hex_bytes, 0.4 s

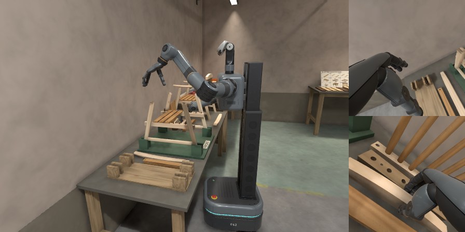R 78 679 2122, 0 100 0, -94 0 33, 24, tips 17 24 124, 25 65 124, 6 64 125, -14 63 121. L -129 155 1295, 0 100 0, 99 0 -16, 96, tips 17 13 122, 29 -106 123, 6 -107 125, -18 -107 121. Base. Camera 703, -1 27 96, 100 4 0

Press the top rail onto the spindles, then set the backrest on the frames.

8007FE7B5800800800F1582B96F7717EB71D7B28007997D38047DA7ED800800800800800800000800800800800800800800800800800800800800800800
